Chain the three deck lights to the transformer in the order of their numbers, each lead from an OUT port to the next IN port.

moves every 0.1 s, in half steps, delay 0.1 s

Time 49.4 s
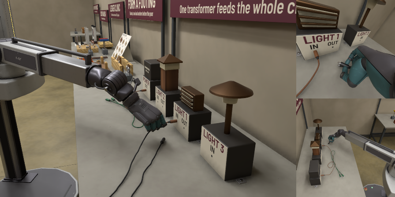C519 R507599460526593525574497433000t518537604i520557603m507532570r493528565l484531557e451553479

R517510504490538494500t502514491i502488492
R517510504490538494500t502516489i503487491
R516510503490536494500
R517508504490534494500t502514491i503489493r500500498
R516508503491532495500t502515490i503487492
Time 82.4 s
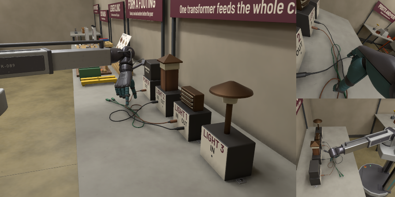C519 R479594529520598494471500404066t515490622i516603619m506538590r491533582l480534577e453545546

Rt500502500i499498501r501499496l502498494
R499500502500496500500t500506500i499495502
R495500503500490500500t500509500i499493502
R491500508498482499500t500510500i500491503
R487500513500474497500t500509499i500491501
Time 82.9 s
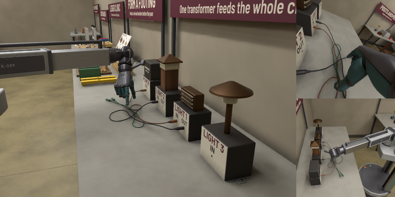C519 R478594530521598495479499402053t515498622i515596621m506536587r492532579l482532571e450545546

R483502517500468497500t500510493i500489494
R479502519500462497500t500511488i500490489
R475502524501456498500t500509487i501490485
R474502525503454497500t501509490i501490489
R475502524503452497500t502509493i502490494
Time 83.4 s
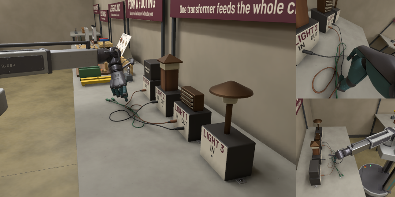C519 R473595536523597502510500401031t515513610i516581609m506536587r492532579l482532571e437546546

R474500525501452496500t502510495i502490498
R475500524501452496500t501510497i501494499
R474500525503452497500t500505499i500494500
R475500524504452498500t500504500i500495500
R477500525503452500500
